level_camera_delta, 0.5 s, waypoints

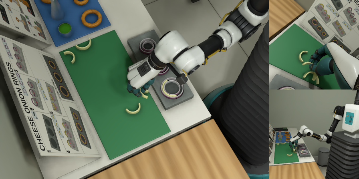R 27 1191 550, -1 100 0, -91 -1 -42, 0, tips 15 39 124, 24 54 125, 7 53 125, -10 43 56, -22 42 51. Base. Camera 2065, 1 91 42, 100 -1 0

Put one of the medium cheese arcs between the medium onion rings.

R544504590500453499500t501511496i499494498m499494497r500500500l501499501 B500501500
